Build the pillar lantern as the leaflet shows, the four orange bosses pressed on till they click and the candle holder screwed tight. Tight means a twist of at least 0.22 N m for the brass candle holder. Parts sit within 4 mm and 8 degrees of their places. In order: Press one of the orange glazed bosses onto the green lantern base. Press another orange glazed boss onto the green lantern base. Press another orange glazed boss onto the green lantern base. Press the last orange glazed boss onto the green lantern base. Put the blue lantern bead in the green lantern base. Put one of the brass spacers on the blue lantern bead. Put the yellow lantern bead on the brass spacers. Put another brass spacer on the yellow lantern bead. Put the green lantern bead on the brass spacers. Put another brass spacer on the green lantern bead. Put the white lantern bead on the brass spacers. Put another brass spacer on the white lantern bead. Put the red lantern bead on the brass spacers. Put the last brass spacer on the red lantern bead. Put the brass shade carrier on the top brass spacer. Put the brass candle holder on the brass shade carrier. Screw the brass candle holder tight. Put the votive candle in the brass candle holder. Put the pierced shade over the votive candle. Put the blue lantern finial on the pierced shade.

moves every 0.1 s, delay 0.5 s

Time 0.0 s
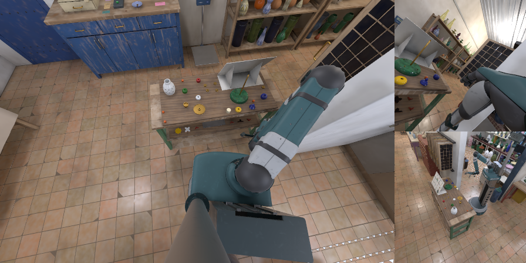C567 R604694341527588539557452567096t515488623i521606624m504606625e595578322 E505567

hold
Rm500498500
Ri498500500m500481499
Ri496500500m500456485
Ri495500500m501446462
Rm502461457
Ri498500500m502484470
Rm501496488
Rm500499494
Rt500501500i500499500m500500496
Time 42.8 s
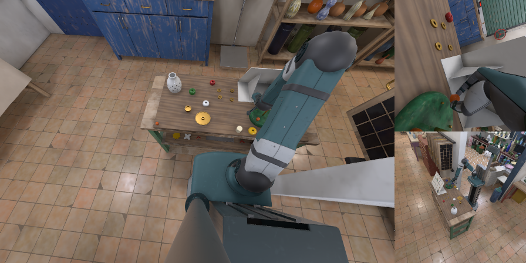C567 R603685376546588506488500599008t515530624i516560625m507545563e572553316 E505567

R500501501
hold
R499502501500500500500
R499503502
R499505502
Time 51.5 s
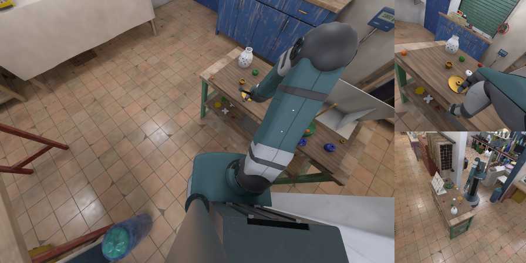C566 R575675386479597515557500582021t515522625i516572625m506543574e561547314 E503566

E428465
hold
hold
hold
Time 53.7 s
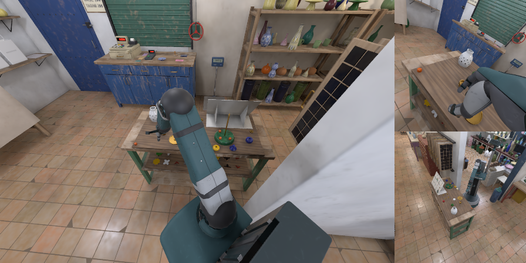C546 R432674404476597494476500597021t515522625i516572625m506543574e487557330 E463546

R455522512500496501500
R455522511500496501500
R457522511501496501500
R462521510501497501500
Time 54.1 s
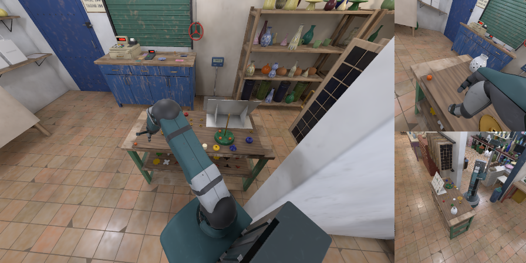C546 R412683409476597491468501595021t515522625i516572625m506543574e477569336 E463546

R474517507501498501500
R485513504
R493507502
R498502501
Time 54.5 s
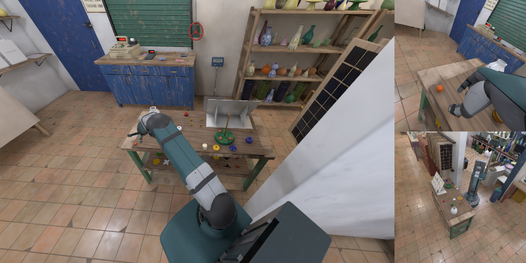C546 R392692414477597489462501593021t515522625i516572625m506543574e467587340 E463546

R500500500500500500500
hold
hold
R498504500
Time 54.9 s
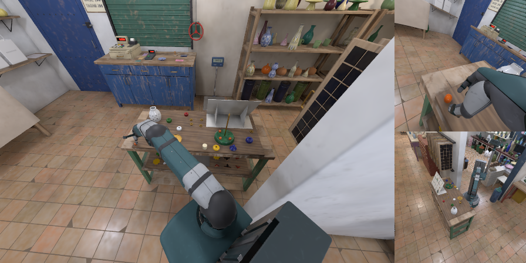C546 R382699416477597489459500591021t515522625i516572625m506543574e461603342 E463546

R495508500500499500500t500506500i500496500
R492513501
R492515500t500506500i500496500
R494514500t500505500i500496500
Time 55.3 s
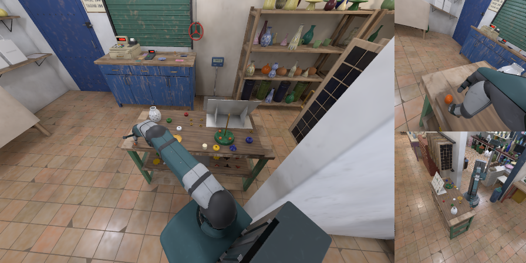C546 R382699416476597489459500591021t515522625i516572625m506543574e461604342 E463546

R497511500t500505500i500496500
R499506500t500505500i500495500
Rt500505500i500495500
Rt500503499i500497499
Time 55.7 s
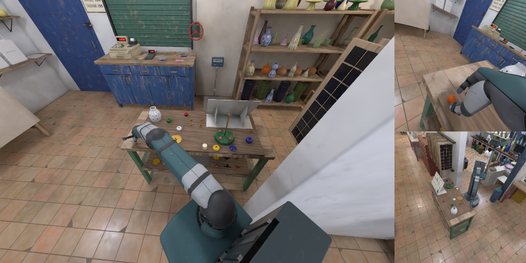C546 R380703416477597489459501591014t515527625i516569625m506543574e460608342 E463546

Rt501510497i501491497m500500498
Rt501516494i502484494m501500497
Rt501518493i502483494
R501499500t501518493i502483494m500500497
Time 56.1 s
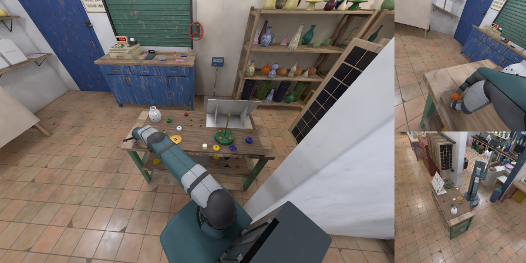C546 R378707416476597489458500591007t516532625i516564625m506543573e459614342 E463546

R505495500t502518494m500500497
R512490500500501500500i503483494m500500497
R527485500500503500500m500500497
R541483500500505500500
R550483500500506500500m500500497
R554486499500506500500
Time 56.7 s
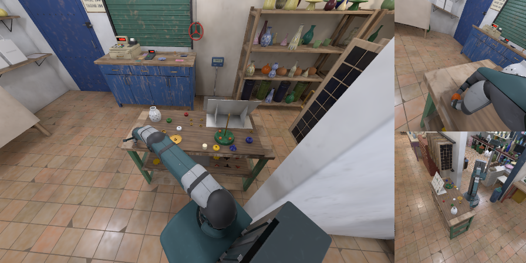C546 R379707416477597489459500591005t515533624i515563625m507543570e459614342 E463546

R556488499500507500500
R556489500499508500500m500501498
R556490500499508500500
R556491500500508500500
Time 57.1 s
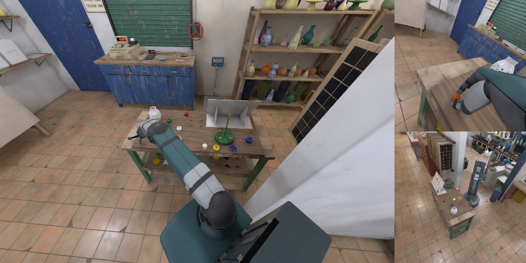C546 R395700416475596491465500593005t515533624i515563625m507543566e465595343 E463546

R557491500500508499500
R557492500499509499500
R557493501499509500500
R557493501500510500500
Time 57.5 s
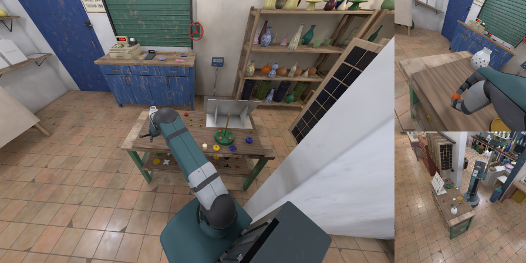C546 R415695416474596494474499597006t515533624i515563625m507544564e473583343 E463546

R557494500500510500500
R558495500500510500500
R558497500500511500500
R558498500500511500500
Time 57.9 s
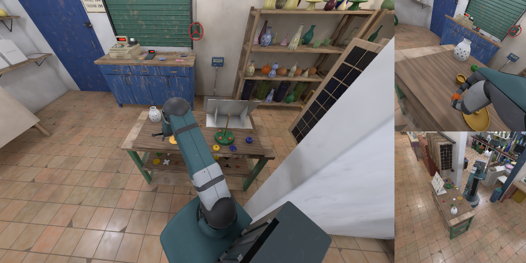C546 R443691416473596498488499599006t515533624i515563625m507544563e487570343 E463546

R558499500500511500500
R558499500500512500500
R558500500500512500500
R558500499501512500500
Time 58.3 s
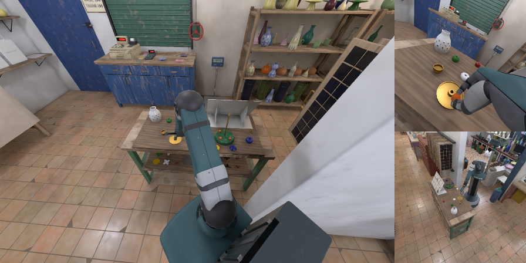C546 R467689415472596502504499600006t515533624i515563625m507544563e498564342 E463546

R558498498501513500500
R558496498500513500500
R558494499500513500500
R558492499501512500500
